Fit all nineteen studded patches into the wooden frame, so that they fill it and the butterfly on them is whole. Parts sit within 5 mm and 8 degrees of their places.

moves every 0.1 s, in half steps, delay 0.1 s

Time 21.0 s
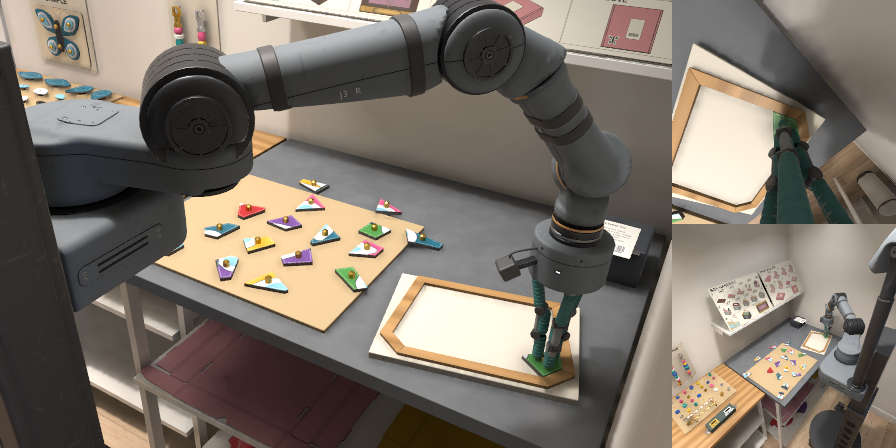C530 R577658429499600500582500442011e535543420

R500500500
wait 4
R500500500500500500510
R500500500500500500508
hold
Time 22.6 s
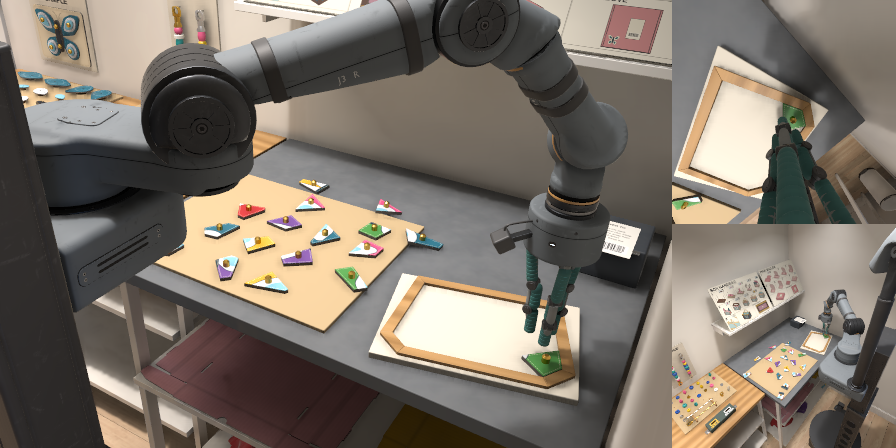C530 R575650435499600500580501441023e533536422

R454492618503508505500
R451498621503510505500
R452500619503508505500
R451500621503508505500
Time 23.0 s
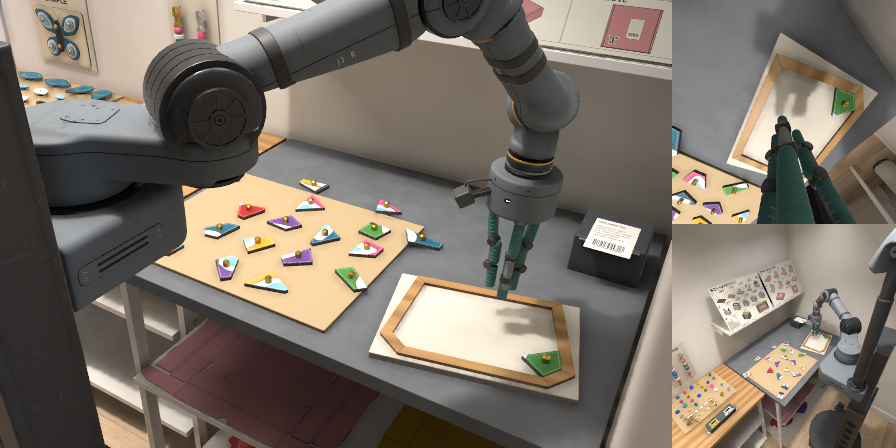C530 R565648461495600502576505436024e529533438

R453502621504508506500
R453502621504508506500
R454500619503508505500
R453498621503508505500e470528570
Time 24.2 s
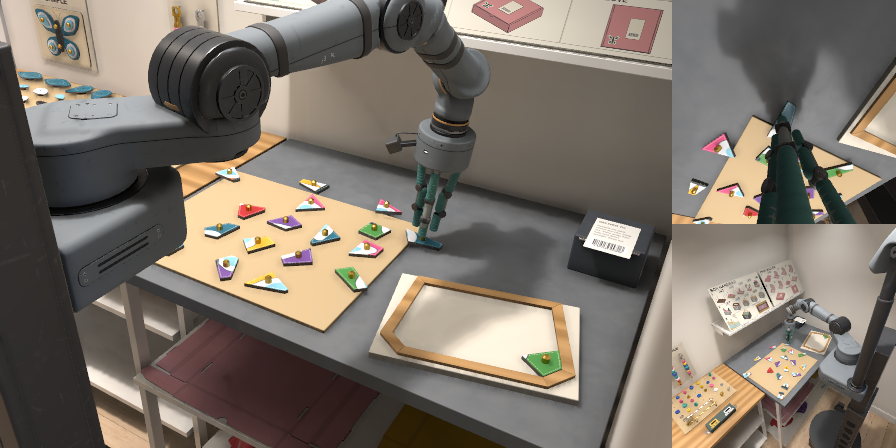C530 R543656514488599506567513427024e517549476

hold
hold
R500506500
R500514500
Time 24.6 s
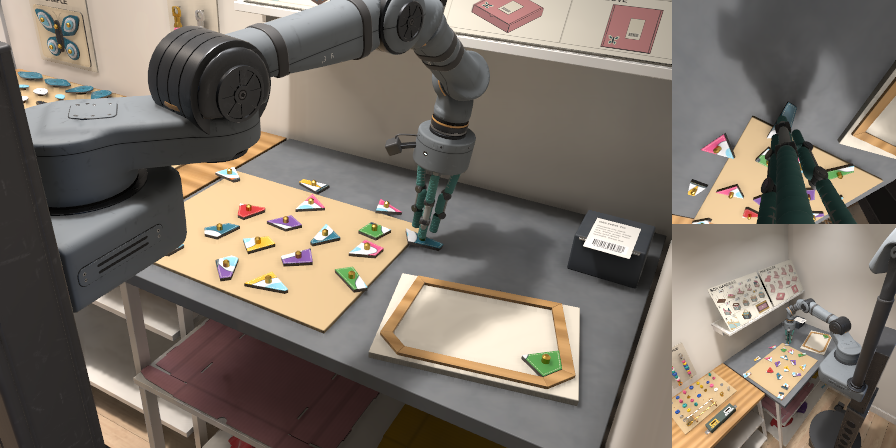C530 R543656514488599506567513427024e517549475

R500516500
R499514502
R499508502
R500504500500500500476
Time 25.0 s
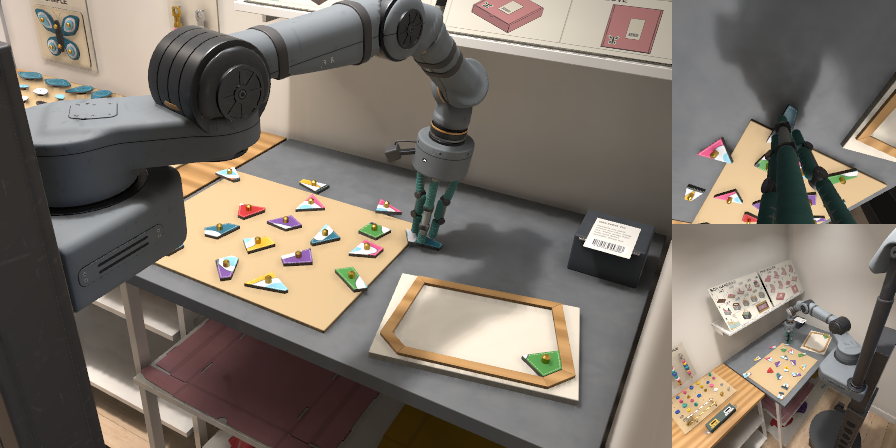C530 R543659515488599506567513427024e517551476

hold
hold
hold
hold
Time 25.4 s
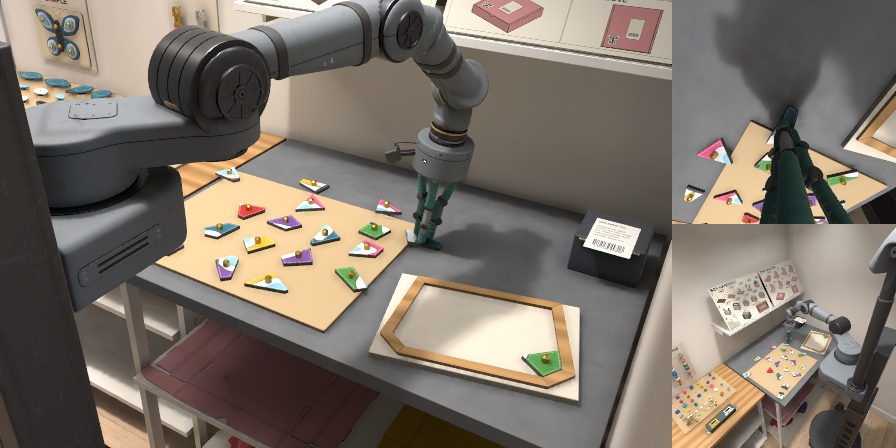C530 R543660515488599506567513427012e517552476

hold
R500496500
R500480500
R501462496
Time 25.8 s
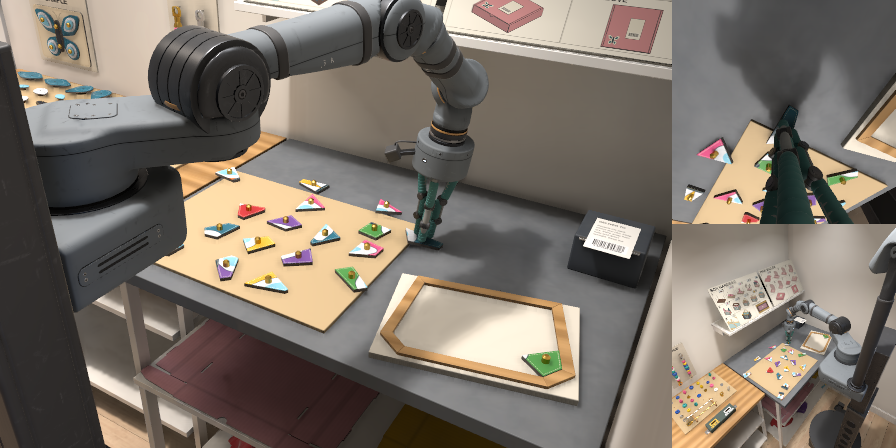C530 R543659515488599506567513427011e517552476

R506448481500498500500
R513446460500494500500
R527456431499490497500
R537472409499486497500
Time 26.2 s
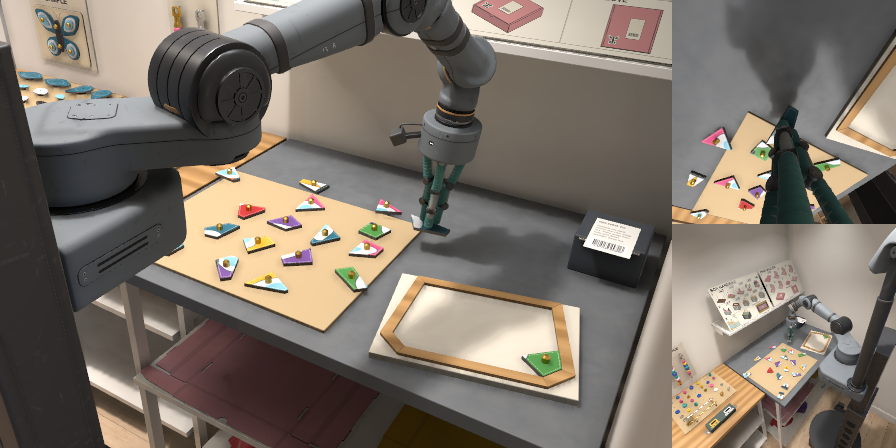C530 R546648509489599506569512429011e518542472

R541486398499484497500
R543496392497484495500
R543500392497484495500
R544500393497484495500
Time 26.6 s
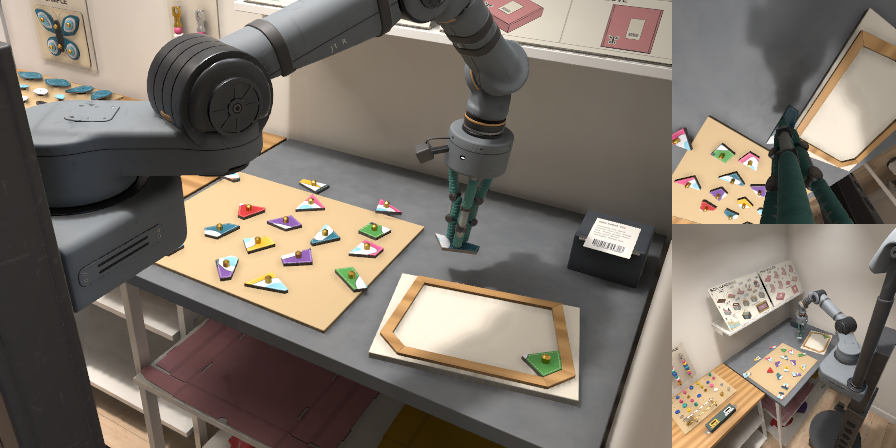C530 R555645486492600505578509438011e522534457

R546500389496484494500e520498427
R545500391496484494500e518500428
R545500391497484495500e520494433
R544502393497484495500e520500433
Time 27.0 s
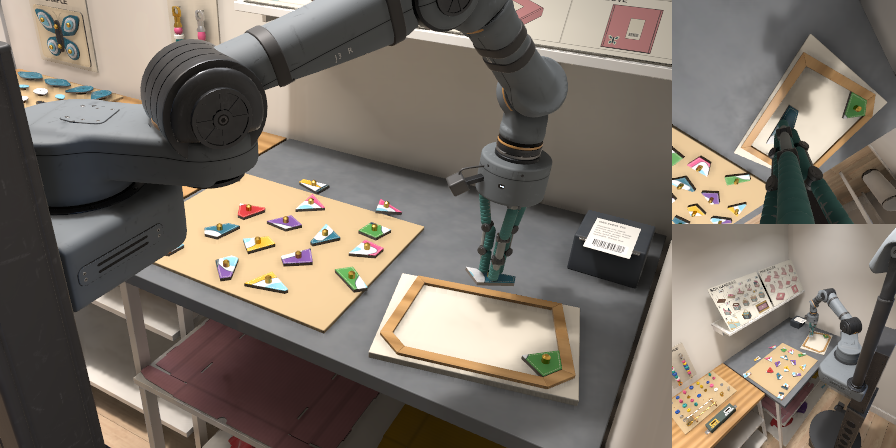C530 R565645461496600502585505448011e527532441

R539510401497484497500
R536520413497486497500
R527530437497490497500
R516536465
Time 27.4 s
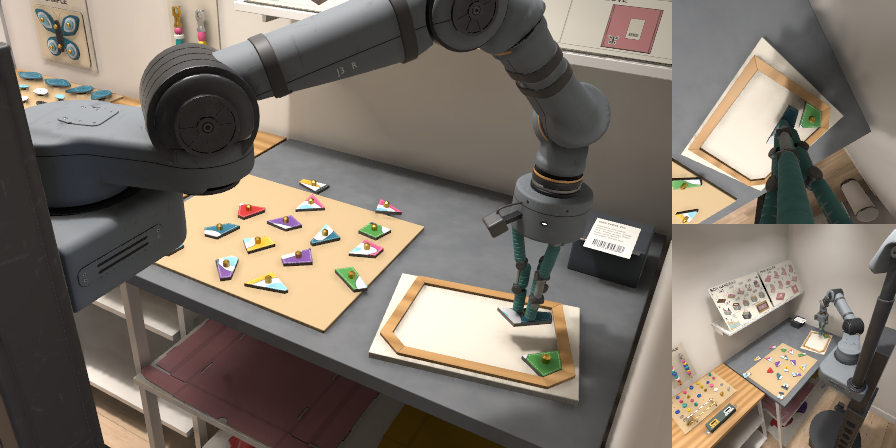C530 R573648441498600500591502458011e531534428

R506532487499498497500
R503524499
R499512502
hold
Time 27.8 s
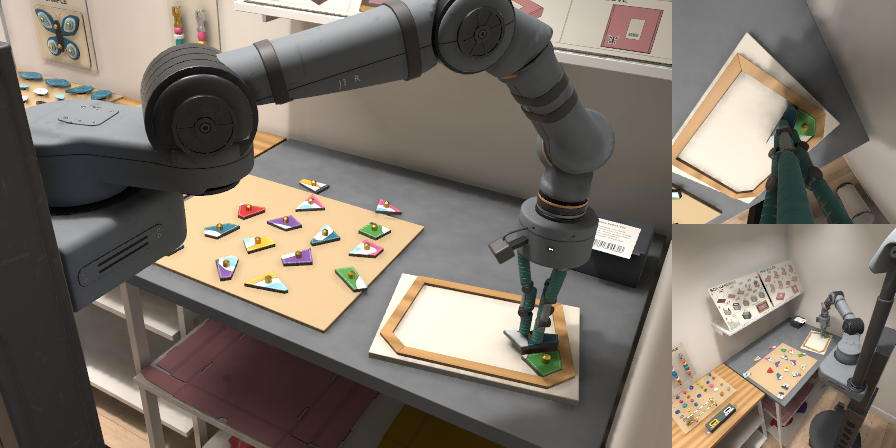C530 R575655438499600500591501459011e533539425

hold
R500500500
hold
R502502501
R502506501500502500500
R500508500
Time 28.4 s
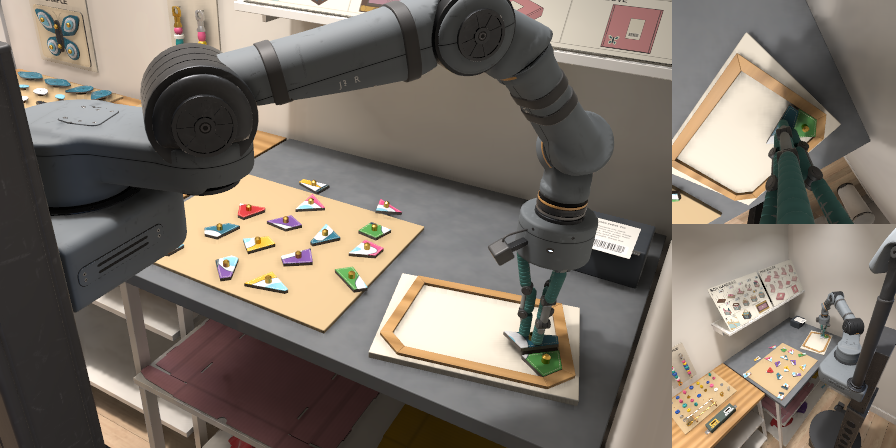C530 R575655438499600500591501459011e534540425

R499510502
R499510502
R500508500
R503504497
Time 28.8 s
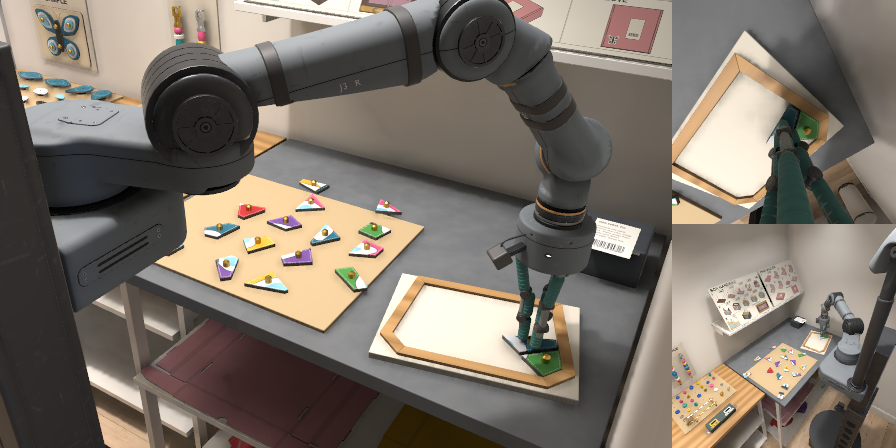C530 R574657438499600500591501459011e534542426

R504502495
R503502497
hold
R500502500
hold
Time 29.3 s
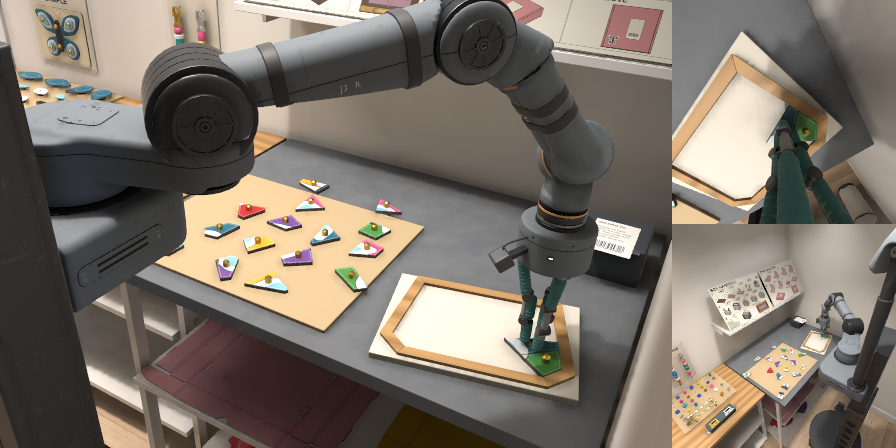C530 R575658437499600500591501459011e534542425

hold
R500502500500500500510
R500502500500500500508
hold
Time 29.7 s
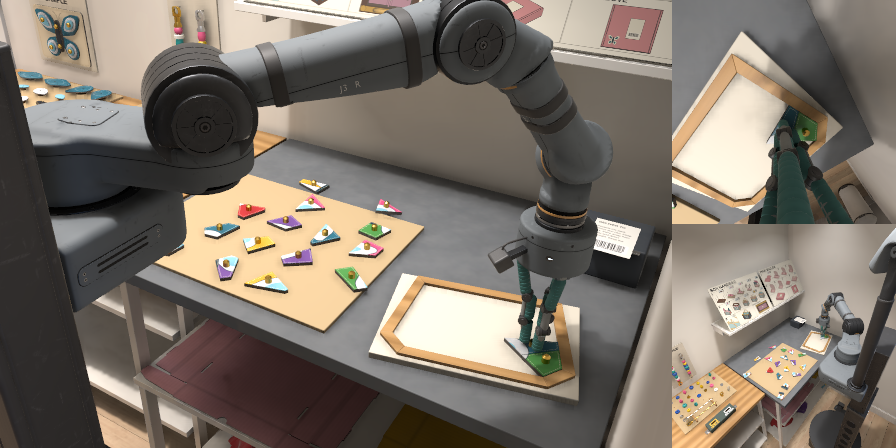C530 R575658437499600500591500459012e534542426

hold
hold
hold
R499492502
R499478502
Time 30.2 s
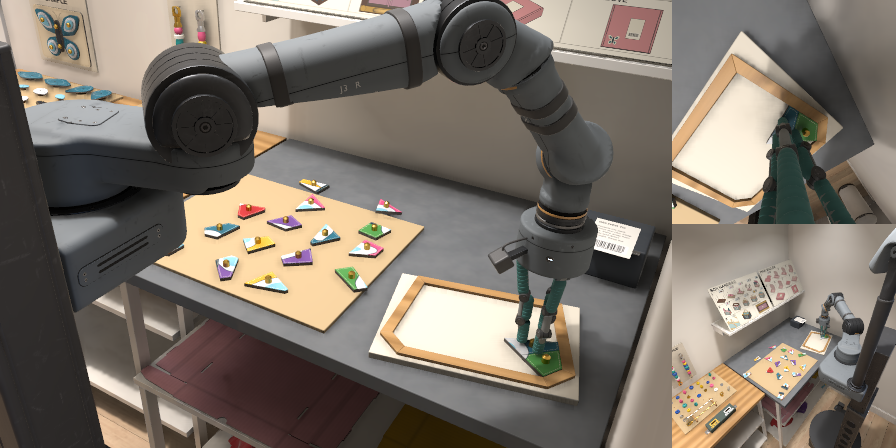C530 R575658437499600500591501459019e534542426

R495464509
R487458525500498500500
R478466552502494501500
R467478580502490501500
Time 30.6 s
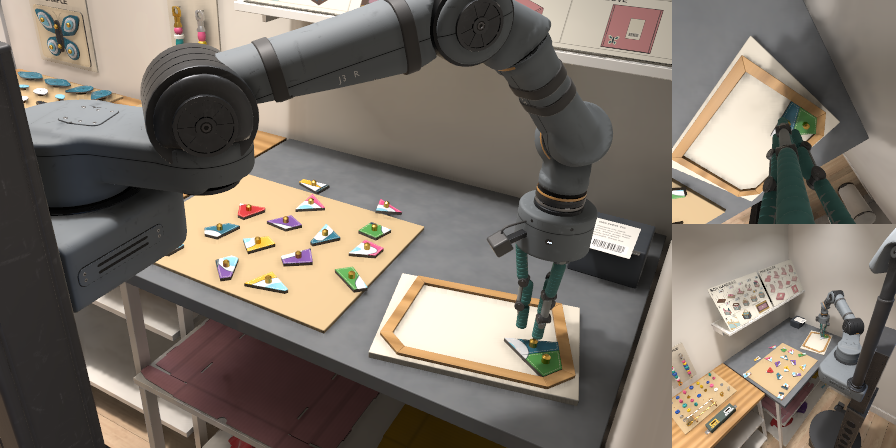C530 R574651440500600500591500459019e532536427

R459490596502490501500
R455496603504490499500
R454500605504488499500
R454500605504488501500
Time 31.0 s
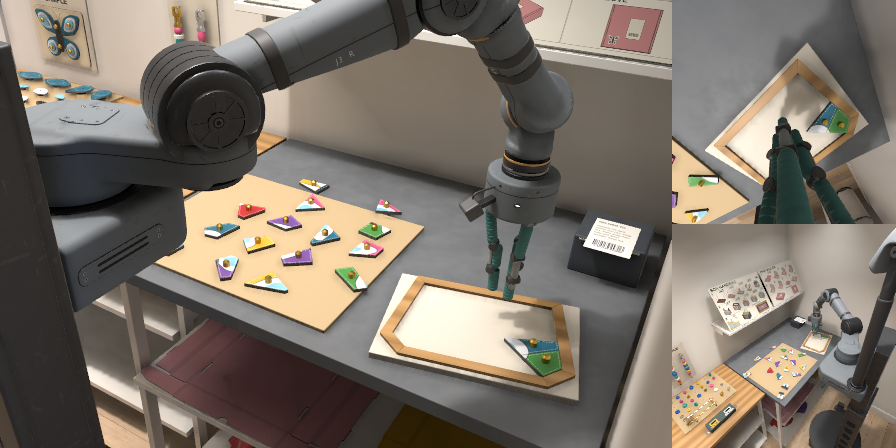C530 R566648460500600502594501466019e527532439

R454500607504488501500
R456500607504488499500e470510559
R454500607504488499500
R454500605506488500500
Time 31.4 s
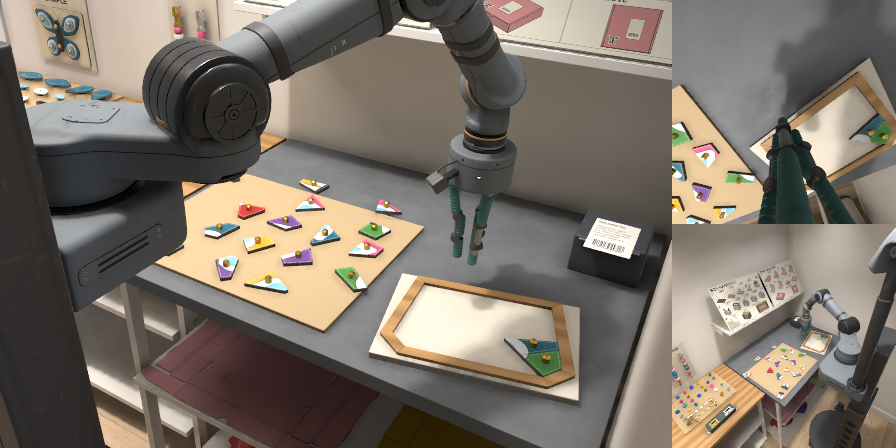C530 R556648483500600505597502475019e521533453

R456500606507488498500
R454500605504490499500
R454498605504490499500
R456500606505488497500
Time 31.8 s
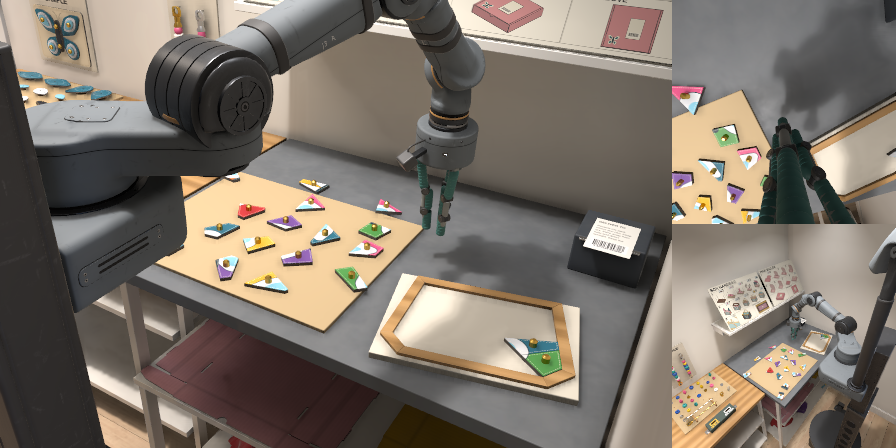C530 R546648507500600508599502484019e514536468

R456500606505488497500
R456500606505488497500
R456502601504488499500
R461504592504490499500
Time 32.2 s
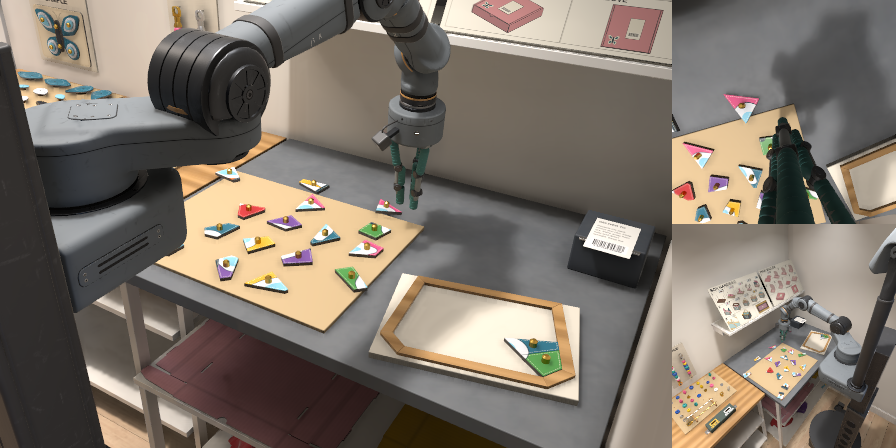C530 R536648530500599511600501493019e507540482

R471512573505492497500
R482524547
R492530523
R499528508
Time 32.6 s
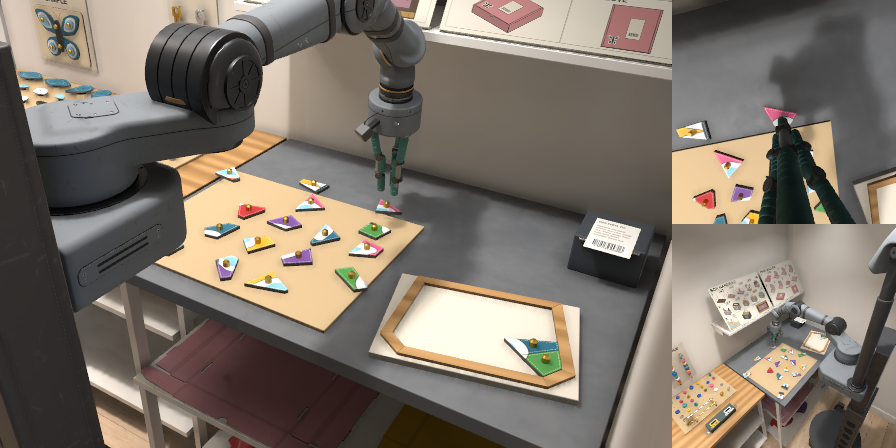C530 R529651546500599513600500499019e501548493

R501518503
hold
hold
hold
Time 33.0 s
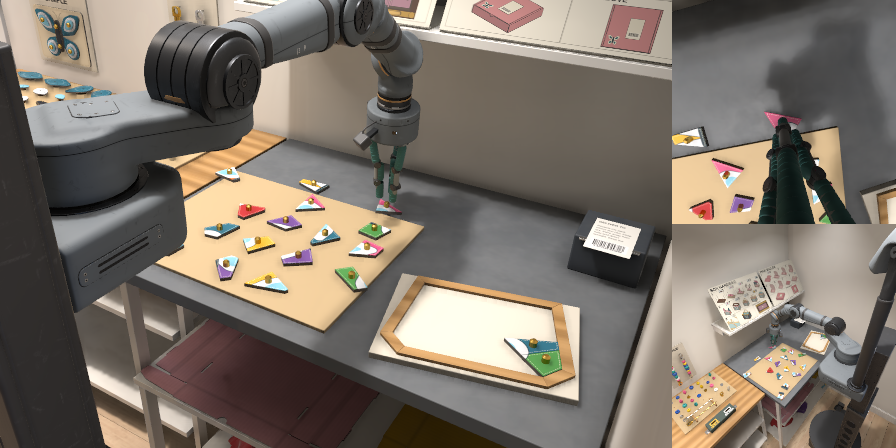C530 R529655547500599513600500498019e501552494

hold
R500510500
R499520502
R499522502
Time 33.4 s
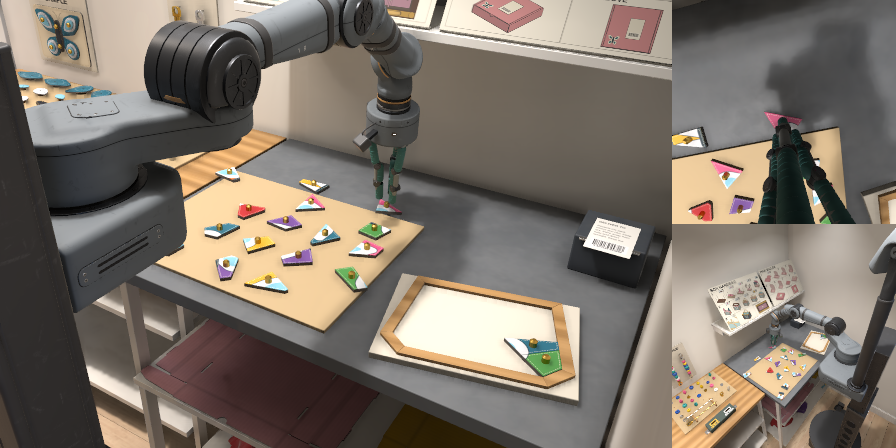C530 R528657547500599513600500498019e501552494

R499516502
R502510501
R502504501500500500481
hold
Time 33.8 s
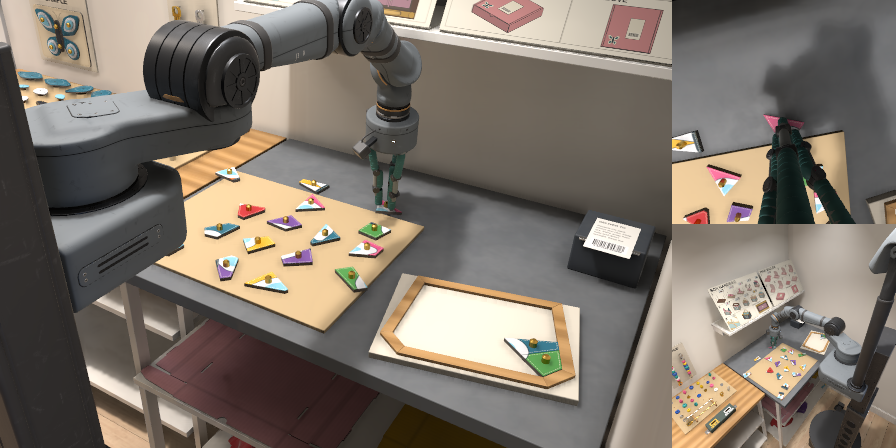C530 R528660547500599513600500498019e501555495

hold
hold
hold
hold
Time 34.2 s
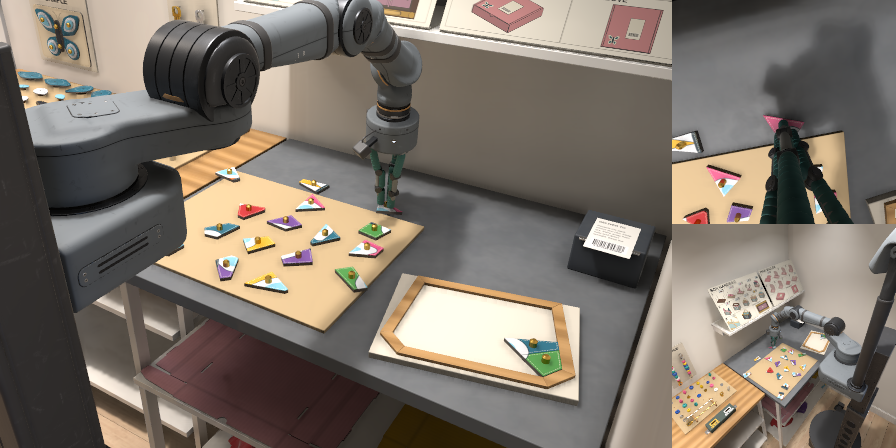C530 R528660547500599513600500499011e501556495

R500496500
R498478499
R499458496498502499500
R505444479497512501500
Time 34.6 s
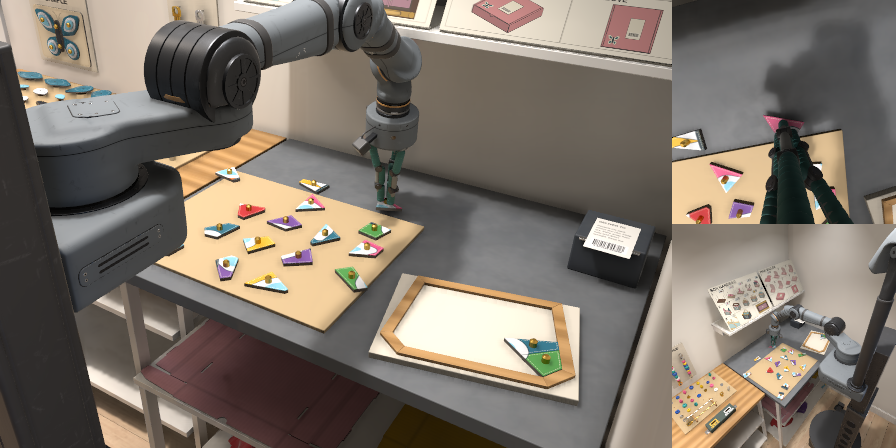C530 R528657548500599513600500498011e501554494

R512442458497524503500e511442468
R524452428492542506500e518446458
R530468405489556507500e523452451
R534486393489564507500
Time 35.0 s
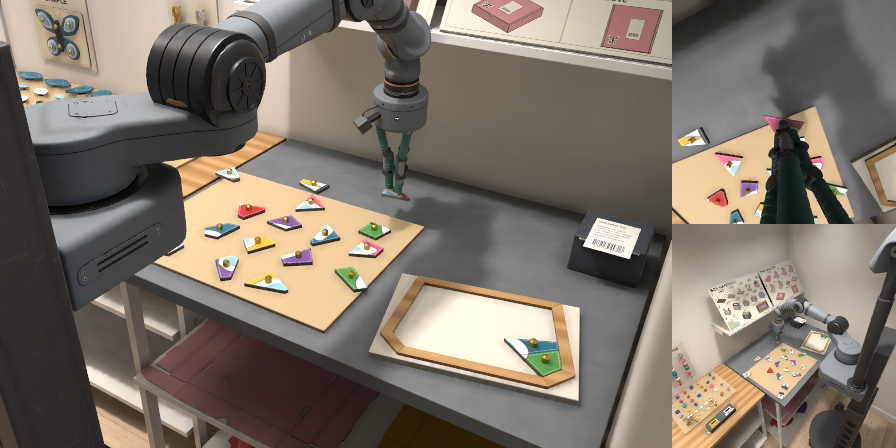C530 R532645536501600509597501474011e503541488

R535496389488568504500
R536500387489570503500
R534502385487570500500
R536502386487568500500
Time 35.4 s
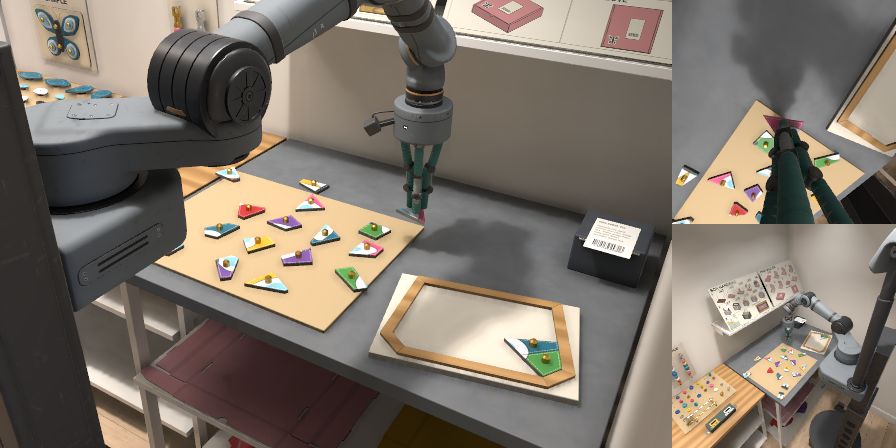C530 R540644511501600501570500429011e509533476

R536500387488570498500
R536500387489570496500
R536500387487568494500
R536500387488568492500
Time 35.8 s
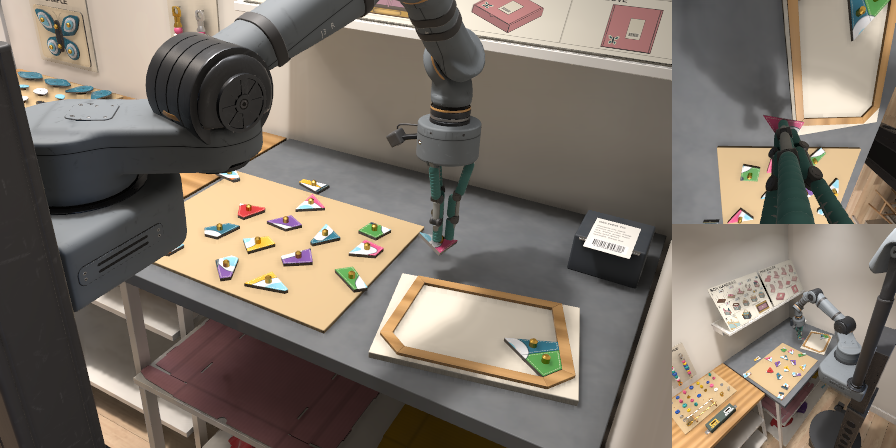C530 R548644486501600491524491403011e515529464

R536502387488570492500
R536502387489568490500e527504446
R538500386487568487500e523504442
R536500387488568485500e521504444
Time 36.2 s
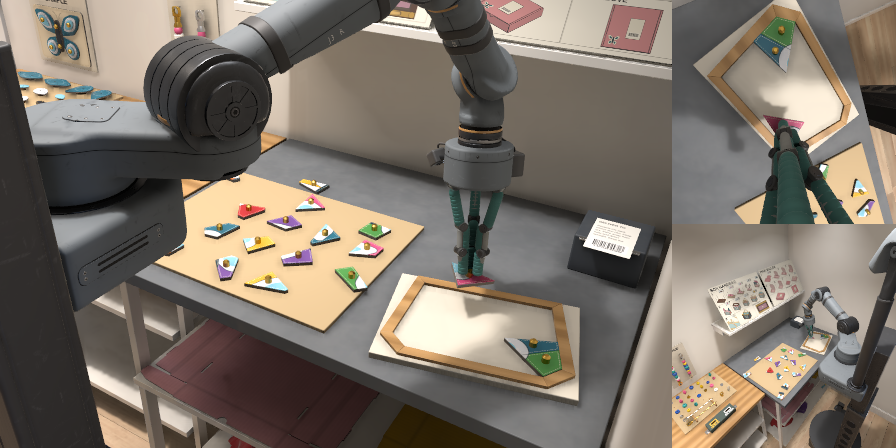C530 R556644461501598482472483406011e521528452

R534502391489566484500
R534510398489562484500
R531518409491554484500
R521530437494538487500
